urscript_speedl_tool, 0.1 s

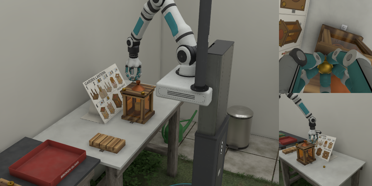R -43 833 2118, 0 100 -1, 45 -1 -89, 18, tips 0 -16 147, 15 -5 147, 10 14 147, -11 14 146, -17 -6 146. Base. Camera 1073, 0 41 91, 100 1 0

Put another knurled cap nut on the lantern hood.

speedl(in_tool([-0.002, -0.010, 0.000, 0.06, 0.00, -0.07]), a=5)
rq_move(249)
set_thumb([0.000, 0.000, 0.000])
set_index([0.000, 0.000, 0.000])
set_middle([0.000, 0.000, 0.000])
set_ring([0.000, 0.000, 0.000])
set_little([0.000, 0.000, 0.000])
set_base([0.000, 0.000, 0.00])
